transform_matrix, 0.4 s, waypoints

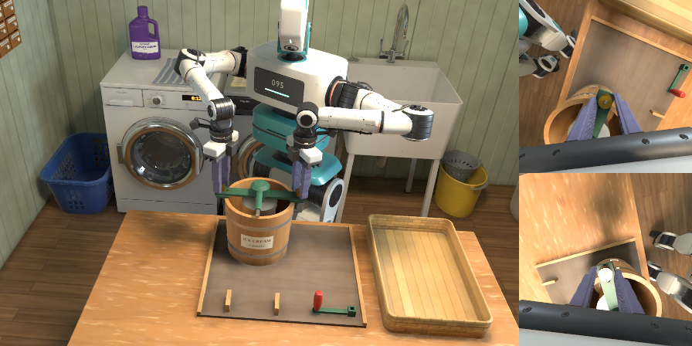R 496 47 246, 0 0 -100, -98 -17 0, 36. L 360 249 243, 0 0 -100, 44 90 0, 36. Base. Camera 1481 894 1139, -68 -49 -55, -60 80 4
right matrix: 0.174 -0.985 0.003 0.496 -0.985 -0.174 0.000 0.047 0.001 -0.003 -1.000 0.246; gripper: 0.036
left matrix: -0.896 0.443 0.000 0.360 0.443 0.896 0.001 0.249 0.000 0.001 -1.000 0.243; gripper: 0.036
base: 0.000 0.000 0.000

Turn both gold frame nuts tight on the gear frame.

right matrix: 0.864 -0.503 0.001 0.496 -0.503 -0.864 0.003 0.046 0.000 -0.003 -1.000 0.245
left matrix: -0.915 -0.404 0.000 0.360 -0.404 0.915 0.002 0.249 -0.001 0.002 -1.000 0.244
